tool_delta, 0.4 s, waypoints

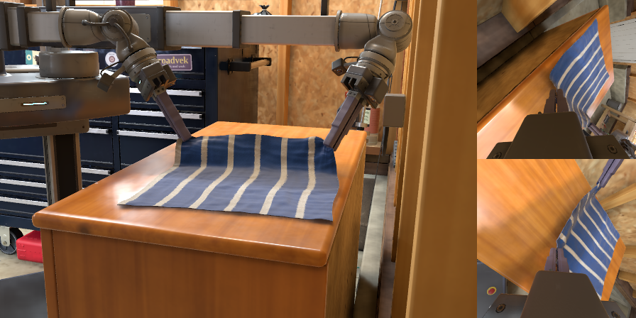R -100 198 963, 53 81 -24, 31 -45 -84, 2. L 169 196 908, -49 81 -33, -59 -59 -56, 2. Camera 989, 0 24 97, 100 -1 0

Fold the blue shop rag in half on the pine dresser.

R486523496492501517498 L514522504493505484503
